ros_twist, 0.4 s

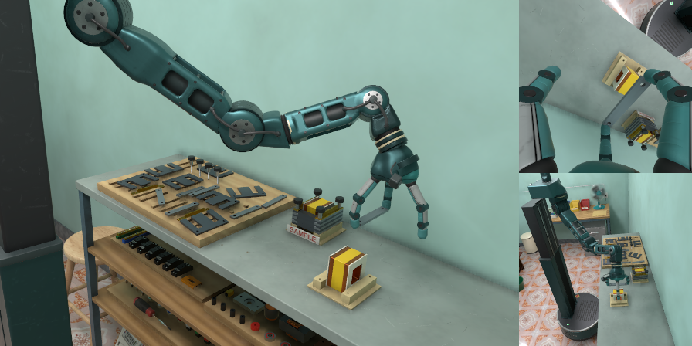R 504 -407 212, 0 0 -100, -12 99 0, 134, tips 0 -80 152, 62 36 152, -64 37 153. Base. Camera -315 -943 665, 61 71 -36, 77 -64 5

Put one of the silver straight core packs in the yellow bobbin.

twist: {linear: {x: 0.000, y: -0.001, z: -0.070}, angular: {x: 0.00, y: 0.00, z: 0.00}}
gripper: {position: 0.119}
thumb: {thumb_x: 0.000, thumb_y: 0.000, thumb_z: 0.000}
index: {index_x: 0.000, index_y: 0.000, index_z: 0.000}
middle: {middle_x: 0.000, middle_y: 0.000, middle_z: 0.000}
cmd_vel: {linear: {x: 0.000, y: 0.000}, angular: {z: 0.000}}
